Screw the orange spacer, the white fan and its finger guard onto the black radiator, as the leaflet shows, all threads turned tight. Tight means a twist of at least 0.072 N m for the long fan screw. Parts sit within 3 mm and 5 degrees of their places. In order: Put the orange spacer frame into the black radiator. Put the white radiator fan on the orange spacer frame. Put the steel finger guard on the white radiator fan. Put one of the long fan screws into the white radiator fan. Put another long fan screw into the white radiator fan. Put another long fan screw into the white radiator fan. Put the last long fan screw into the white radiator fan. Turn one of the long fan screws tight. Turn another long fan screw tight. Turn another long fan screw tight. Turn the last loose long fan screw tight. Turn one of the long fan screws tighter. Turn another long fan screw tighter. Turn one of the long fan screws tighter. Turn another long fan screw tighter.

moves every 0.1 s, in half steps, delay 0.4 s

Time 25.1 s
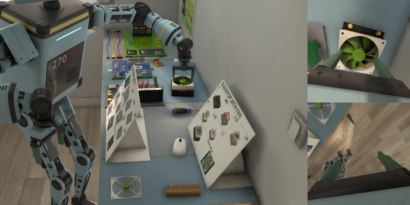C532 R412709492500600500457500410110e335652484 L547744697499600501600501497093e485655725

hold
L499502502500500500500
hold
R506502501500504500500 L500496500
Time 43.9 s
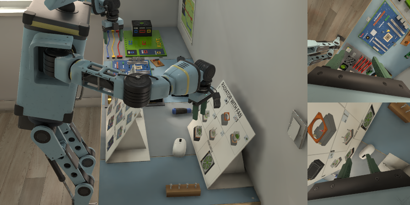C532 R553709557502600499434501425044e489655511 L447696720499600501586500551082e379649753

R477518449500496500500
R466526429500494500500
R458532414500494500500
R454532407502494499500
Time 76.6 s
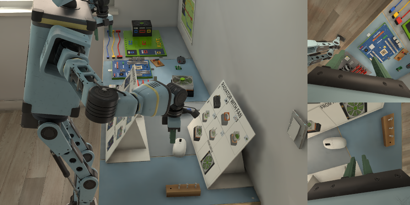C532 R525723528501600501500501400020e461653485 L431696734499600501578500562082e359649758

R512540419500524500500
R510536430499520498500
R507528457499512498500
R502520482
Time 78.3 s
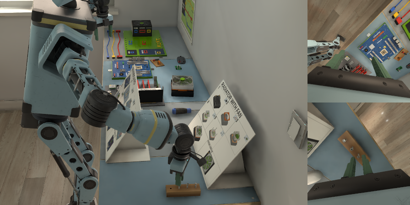C532 R530744494501600500466501406020e459656484 L431696734499600501578500562082e359649758

hold
hold
hold
R500500500500500500480
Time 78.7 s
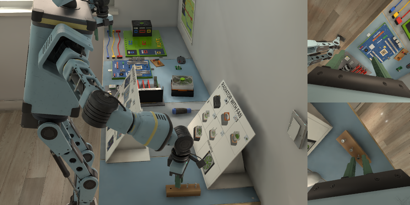C532 R530746494502600500466500406020e460657485 L431696734499600501578500562082e359649758

hold
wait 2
R500496500
R500490500
R500480500
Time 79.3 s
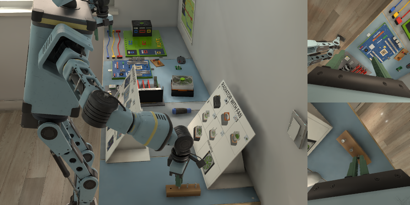C532 R530746494502600500466500406008e460657485 L431696734499600501578500562082e359649758

R501474502
R501474502
R500478500
R500486500
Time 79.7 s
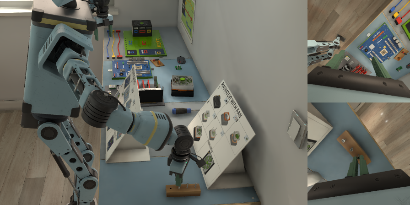C532 R530745494502600500466500406007e460657484 L431696734499600501578500562082e359649758

R500494500
hold
hold
R500488500
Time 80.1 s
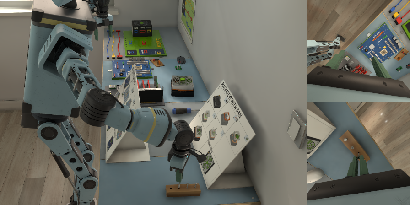C532 R530740494502600499466500406007e458655484 L431696734499600501578500562082e359649758

R495474504
R475460520
R453456534
R439462544501500502500
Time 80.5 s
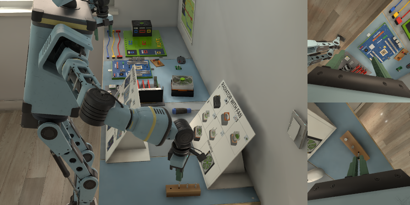C532 R530739494502600500466500406007e458655483 L431696734499600501578500562082e359649758

R436474547
R451484535
R470492522
R487498511
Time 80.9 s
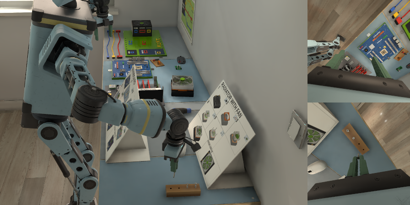C532 R523730499502600499466500406007e453650481 L431696734499600501578500562082e359649758

R495500504
hold
hold
B500501501
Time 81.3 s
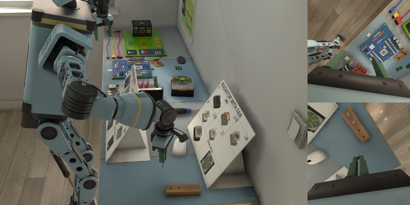C532 R514727506501600500466500406007e446645478 L431696734499600501578500562082e359649758

B501502507
B502504517
B504508529
B506511541
B507514551
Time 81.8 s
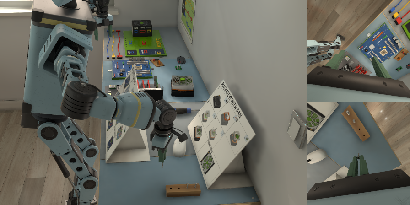C532 R514727506501600500466500406007e445645478 L431696734499600501578500562082e359649758

B507516560
B508518567
B509520572
B509521574
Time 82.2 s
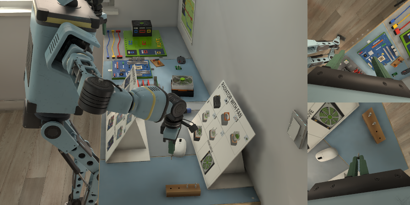C532 R525727522501600500476500403007e458645486 L420696741499600501571500570082e348649757

B509521575
B509520575
B509520572
B508518567
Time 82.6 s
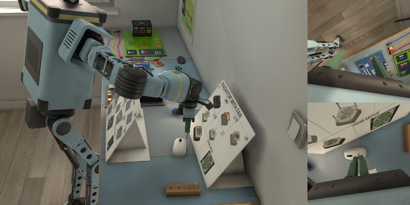C532 R543727559501600500496500400007e484645509 L395696751499600501555500583082e323649753

B507516560
B507514552
R500500498 B506511542
B504508530
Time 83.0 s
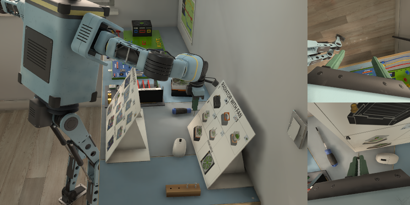C532 R554727603501600500519500402007e508645540 L366696757499600500535500594082e295649741

B502505518
hold
hold
hold
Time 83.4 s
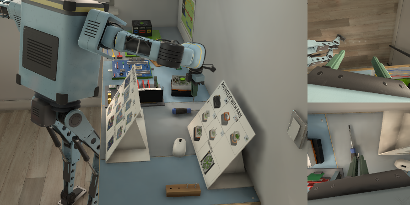C532 R556727632501600500533500406007e520645566 L347696757499600500521500598082e278649730

hold
hold
hold
hold
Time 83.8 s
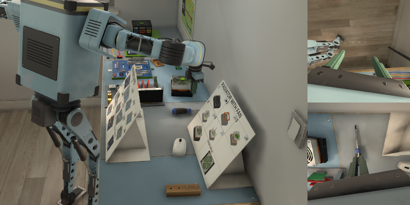C532 R555727636501600501535500406007e522645571 L344696756498600500519500598082e274649727

hold
R502500513500498500500
R502500530500494500500
R504502559498488499500
R507502581498484499500
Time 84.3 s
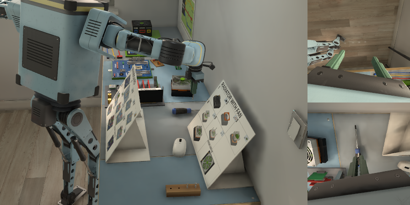C532 R555727636501600501535500406007e522645571 L344696756498600500519500598082e274649727

R506502600500482500500
R506502606500480500500
R506500611498478499500
R507502609498478499500
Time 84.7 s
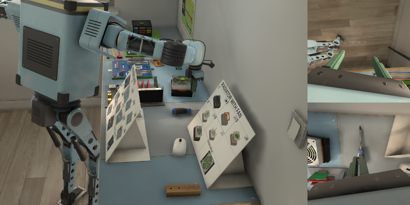C532 R556727643501600500539500408007e524648575 L344696756498600500519500598082e274649727

R509502610498478499500
R509502610498478499500e510520606
R506502611501478498500
R507502609501478498500
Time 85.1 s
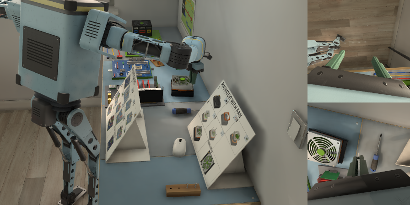C532 R557727665501600499553499415007e531659593 L344696756498600500519500598082e275649727

R506504600501480498500
R506504589501484498500
R505510557501490498500
R503516527500494500500
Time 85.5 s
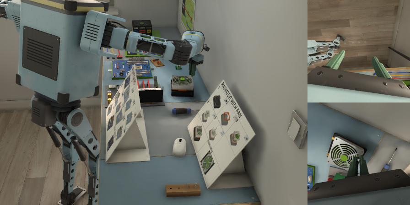C532 R559727690502600499566498425007e533664617 L344696756498600500519500598082e275649727

R502514507500498500500
R500508500
R500504500
hold
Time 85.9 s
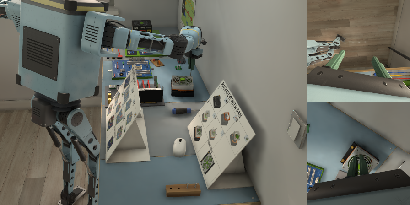C532 R560728709503600498575497434007e530666637 L344696756498600500519500598082e274649727

hold
hold
hold
R503498499504500495500
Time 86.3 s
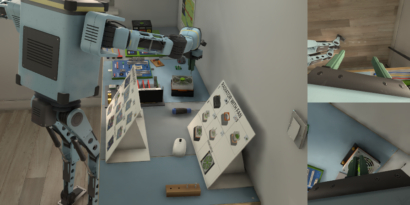C532 R560730709503600498576497435007e530667639 L344696756498600500519500598082e274649727

R504496499507500492500
R504498499
hold
R500502500
hold
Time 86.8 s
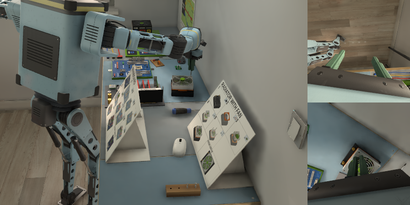C532 R560730710504600499576496435007e530667638 L344696756498600500519500598082e274649727

hold
hold
hold
R498502499
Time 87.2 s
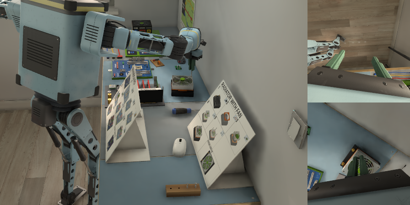C532 R561730709506600502576496435007e530667636 L344696756498600500519500598082e274649727

R498504499
hold
R500504500
R500504500
R500504500
R500504500
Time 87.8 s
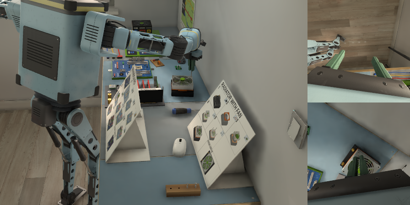C532 R561730709506600502576496435007e530667636 L344696756498600500519500598082e274649727

R500506500
R500508500
R500510500
R500512500
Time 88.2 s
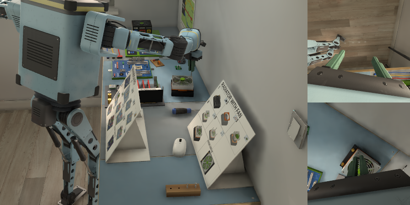C532 R560731709506600502576496435007e530667636 L344696756498600500519500598082e274649727

R500512500
R500512500
R500512500
R500512500
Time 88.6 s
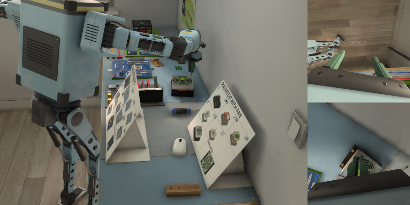C532 R560733709506600502576496435007e530668636 L344696756498600500519500598082e274649727

R500510500
R500510500
R500512500
R500512500
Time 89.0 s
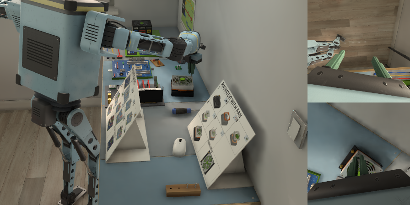C532 R560735709506600502576496435007e529669637 L344696756498600500519500598082e274649727

R500510500
R500510500
R500510500
R500500500
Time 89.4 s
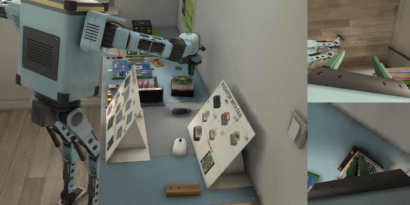C532 R560738709506600502576496435007e529670637 L344696756498600500519500598082e274649727

hold
hold
hold
hold
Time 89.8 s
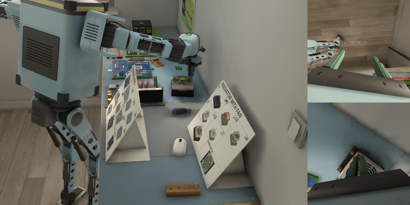C532 R560739709506600502576496435007e529671637 L344696756498600500519500598082e274649727

hold
R500500500500546500500
R500500500500592500500
R500500500500610500500
R500500500500610500500
R500500500500610500500
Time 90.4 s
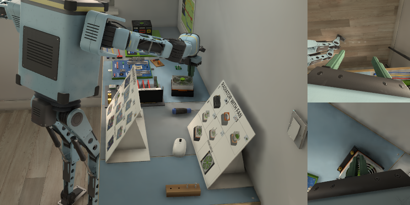C532 R560739709506600502576496435007e529671637 L344696756498600500519500598082e274649727

R500500500500610500500
R500502500500610500500
R500502500500610500500
R499502497500610500500
